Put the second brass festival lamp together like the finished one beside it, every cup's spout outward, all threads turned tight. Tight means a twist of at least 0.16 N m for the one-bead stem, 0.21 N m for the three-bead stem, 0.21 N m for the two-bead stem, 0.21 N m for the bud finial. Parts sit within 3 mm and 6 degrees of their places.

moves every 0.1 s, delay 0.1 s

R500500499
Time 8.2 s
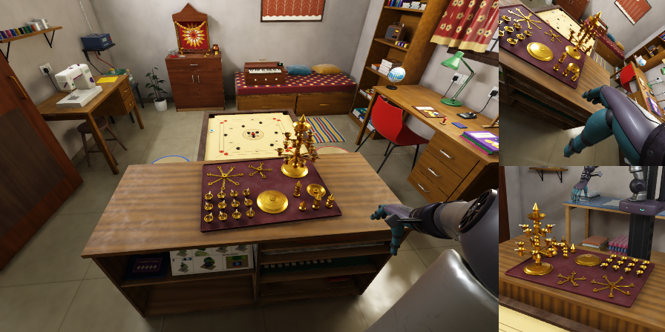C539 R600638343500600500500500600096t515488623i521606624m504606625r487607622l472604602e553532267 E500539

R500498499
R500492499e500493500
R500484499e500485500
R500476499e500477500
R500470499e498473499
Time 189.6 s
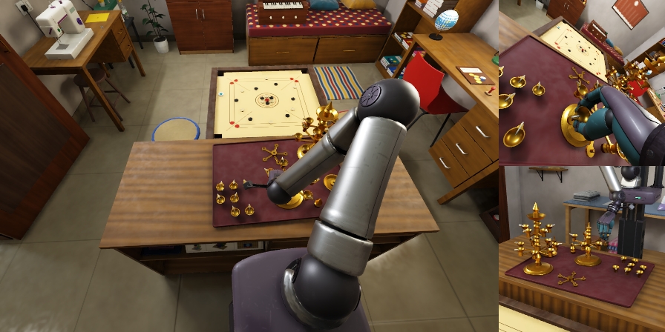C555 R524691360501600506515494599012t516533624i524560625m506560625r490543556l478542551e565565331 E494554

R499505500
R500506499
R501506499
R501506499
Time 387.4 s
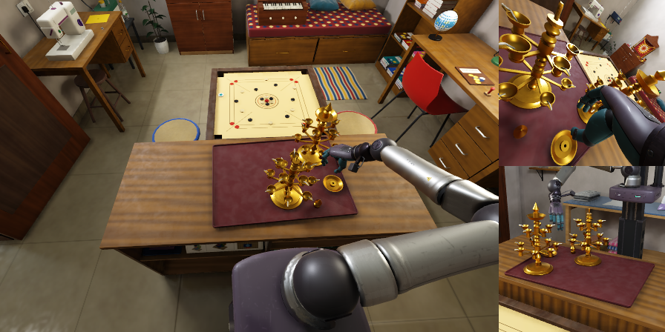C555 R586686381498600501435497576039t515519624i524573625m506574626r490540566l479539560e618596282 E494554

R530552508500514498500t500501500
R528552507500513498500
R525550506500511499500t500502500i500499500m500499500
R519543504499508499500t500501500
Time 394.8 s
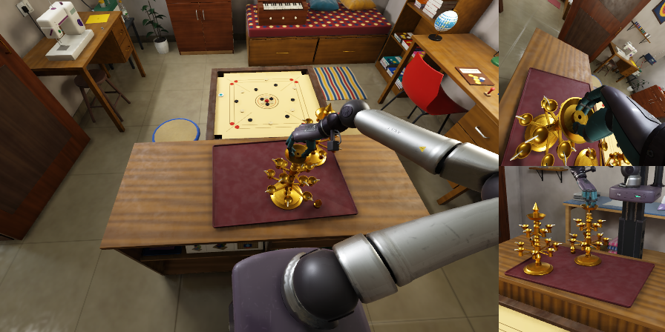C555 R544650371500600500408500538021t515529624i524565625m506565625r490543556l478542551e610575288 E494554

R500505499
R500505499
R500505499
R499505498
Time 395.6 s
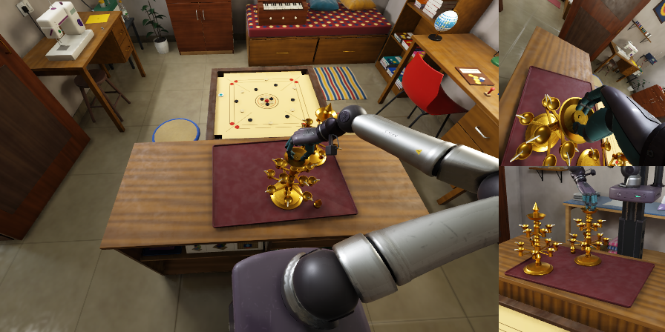C555 R544654371500600500408500539021t515529624i524565625m506565625r490543556l478542551e611577289 E494554

R499505499
hold
hold
hold
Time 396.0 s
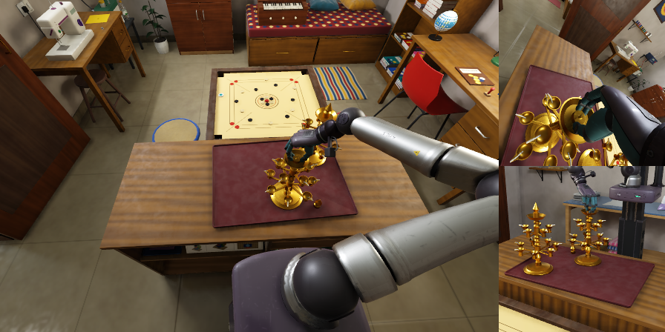C555 R544656371500600500408500539021t515529624i524565625m506565625r490543556l478542551e611578290 E494554

R500501499t501510497i499494498m500495498
R500500499t500501500i500500501m500500501
Rt500498500i500502500m500502500
Rt500497500i500504500m500504500
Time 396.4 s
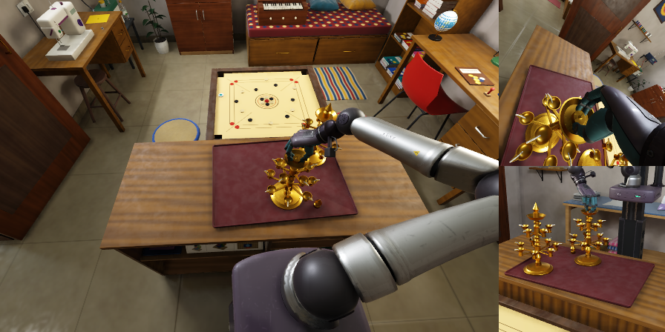C555 R544656371500600500408500539023t515528624i524565625m506565625r490543556l478542551e611578290 E494554

Rt500493500i500508499m500508499r500499502l500499501
Rm500508500r500497503l501497503
Ri500504500m500504500r500498506l501498505
Rm500502500r500499504
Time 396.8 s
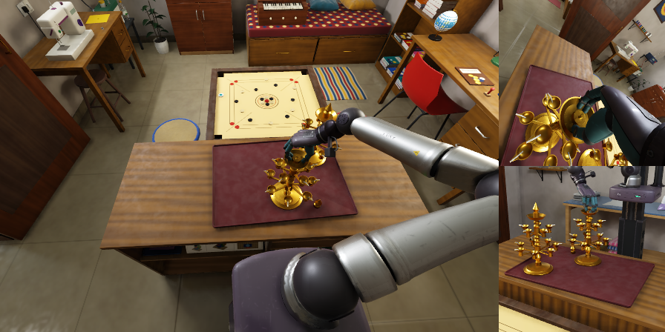C555 R544657371500600500408500539036t515522624i524573625m506572625r490541558l478540552e611578290 E494554

Ri499499500m500502500l500500502
Rr500500502l500500502
hold
Rm500502501r500500502
Rr500500502l500500502
Rm501502501r500500502
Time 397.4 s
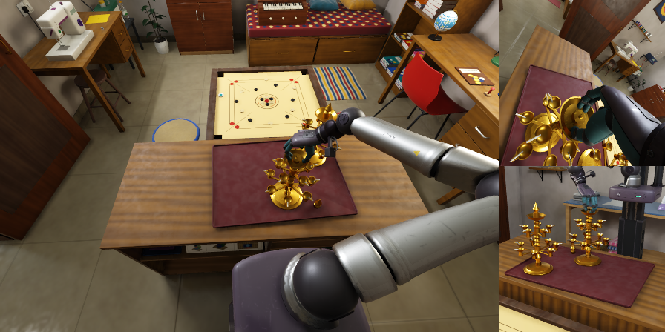C555 R544656371500600500408500539038t515520624i523573625m506573625r490540564l478539558e611578290 E494554

R499498499500499500500t500499500i500502500m501504500r500500502
R501489498500495500500
R503480498500488500500m500504500
R508478496500477500500m499500500
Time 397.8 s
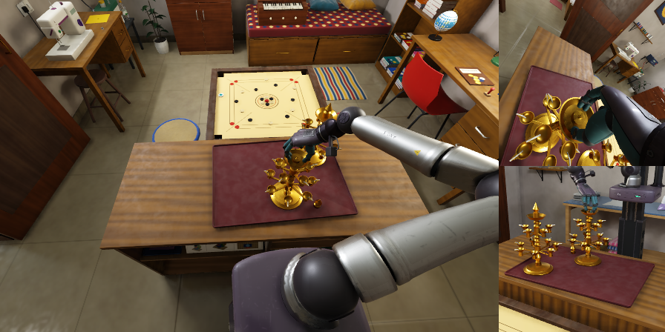C555 R544655371500600500407500536041t515519624i523575625m507577625r490540566l478539559e611579290 E494554

R511481495500466500500m499498500
R513488494500459500500
R514492494500456500500e496523528
R514496493500455499500e493521530
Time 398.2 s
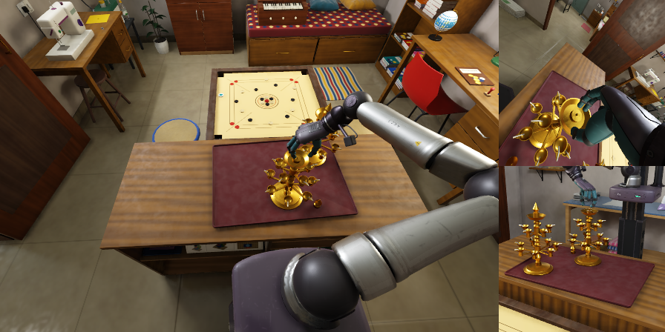C555 R548649370500600500400500498041t515519624i523575625m506575625r490540566l478539559e612584294 E494554

R514498493500455499500
R514499493500455499500
R513500493499455500500
R514500493499455499500
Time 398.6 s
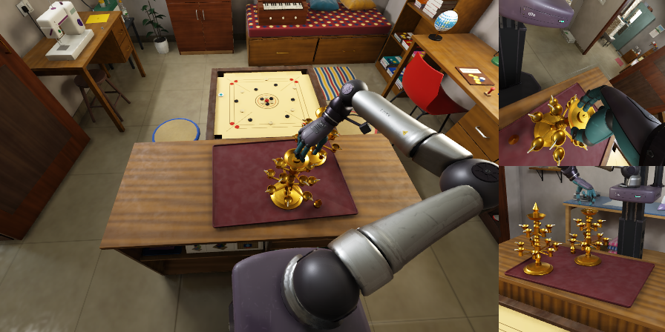C555 R553648368500600501414500449041t515519624i523575625m506575625r490540566l478539559e609590303 E494554

R514500493499455499500
R514500493500455499500e484495522
R513499493500455499500e481480517
R513499494500456499500e477466514
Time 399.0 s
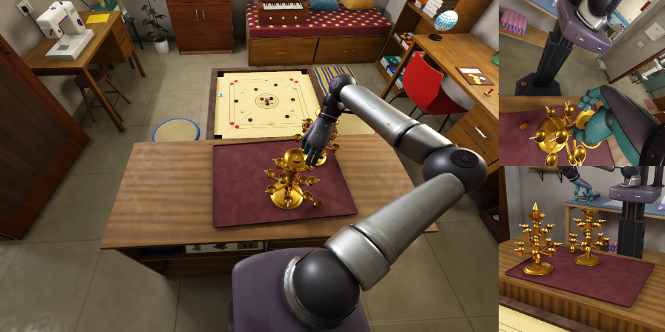C555 R557648366500600500451500413041t515519624i523575625m506575625r490540566l478539559e604591311 E494554

R513499493500456499500e473457511
R514499493500456500500e472454506
R514499493500455500500e471453502
R514499493500455500500e470453499
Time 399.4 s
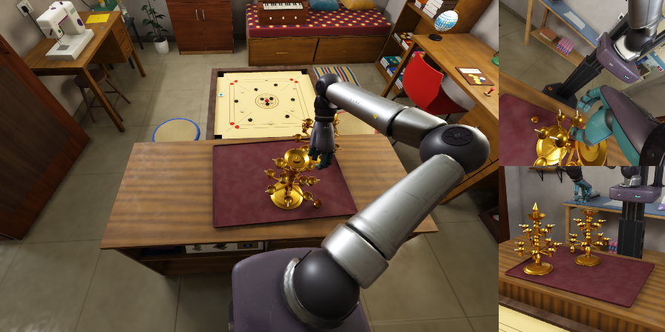C555 R562648364500600501501501400041t515519624i523575625m506575625r490540566l478539559e597578315 E494554

R514499493500455499500e469453495
R514499493500455500500e474459490
R514499493499455500500
R514499493499455500500
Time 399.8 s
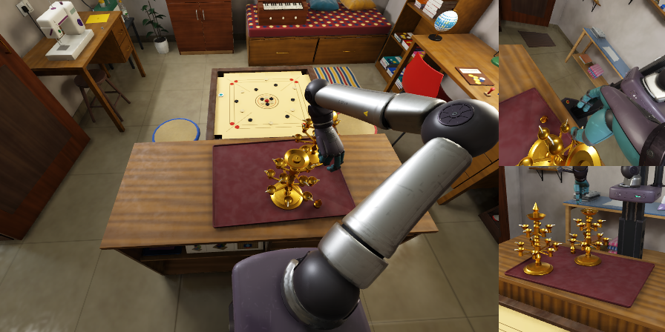C555 R567648362500600501551501414041t515519624i523575625m506575625r490540566l478539559e587563313 E494554

R515499493500456500500
R514499493500456500500
R514500493500456500500
R513503493500455499500
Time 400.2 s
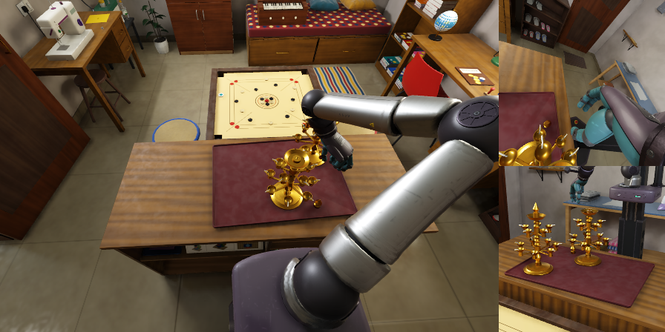C555 R572648360499600500587501450041t515519624i523575625m506575625r490540566l478539559e587556306 E494554

R512506494500455500500e511490467
R511511494500456500500e514494467
R510517494500456500500e517498468
R509524495501456500500e518503471
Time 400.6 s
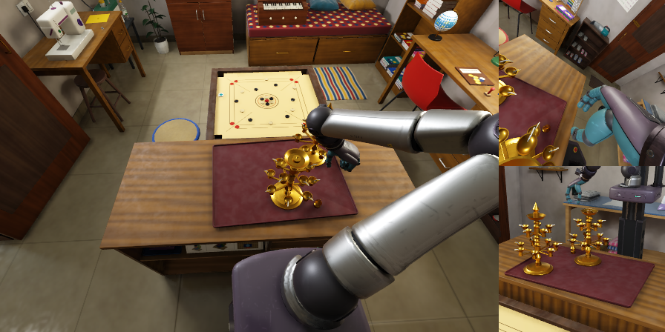C555 R576651359499600499600501500041t515519624i523575625m506575625r490540566l478539559e590552296 E494554

R508531496501457500500e521509475
R506542497501457500500e525518482
R504551497500458500500e529528489
R501560498500458500500e533539494
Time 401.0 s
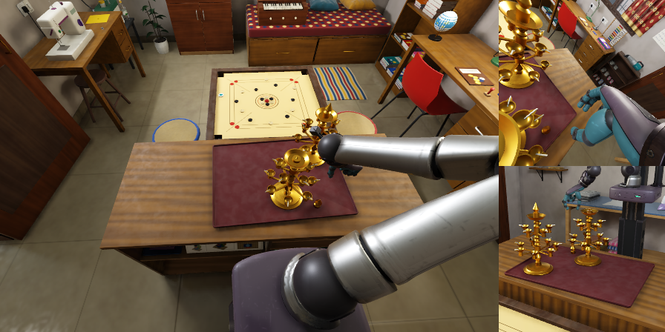C555 R579662358500600500587500549041t515519624i523575625m506575625r490540566l478539559e597554287 E494554

R500566498501458500500e536549496
R499570499501458501500e536556495
R499571498501458501500e533559494
R499570498500459500500e529559494
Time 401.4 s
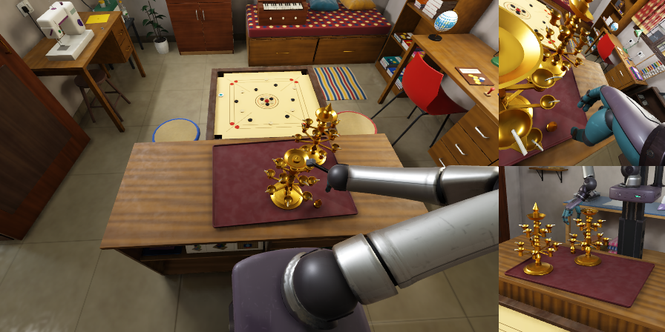C555 R579684358500600499553501585041t515519624i523575625m506575625r490540566l478539559e608568286 E494554

R499566498500462500500e524556494
R500555498500468500500e518547494
R500542498501476500500e512536496
R500525498501486500500e507521497
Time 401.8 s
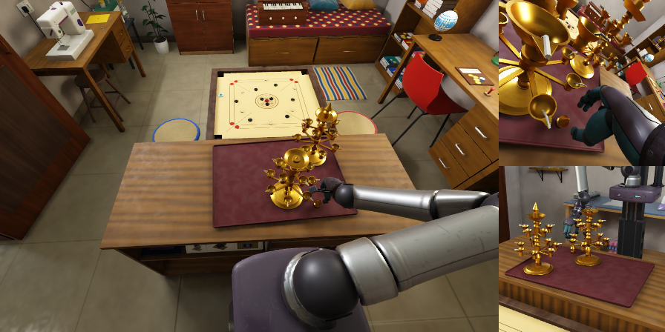C555 R579705357500600499513501599041t515519624i523575625m506575625r490540566l478539559e616587284 E494554

hold
hold
R500500500500500500500
hold
hold
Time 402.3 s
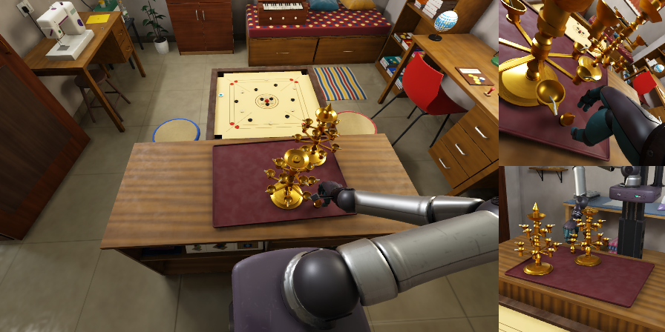C555 R579710357500600500505500600041t515519624i523575625m506575625r490540566l478539559e617592284 E494554

R498505500
R496510501
R495514501
R495515501
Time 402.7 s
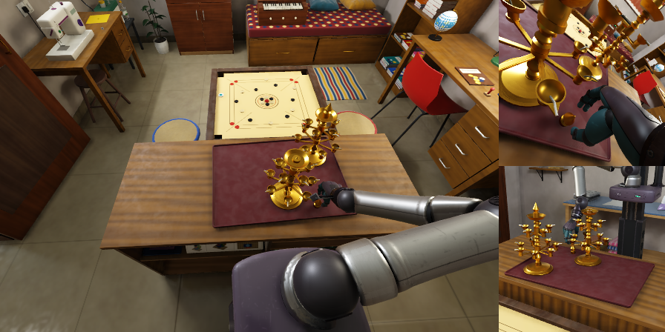C555 R579711358500600500505500600041t515519624i523575625m506575625r490540566l478539559e618594284 E494554

R496516500
R497516500
R498515500
R499514499
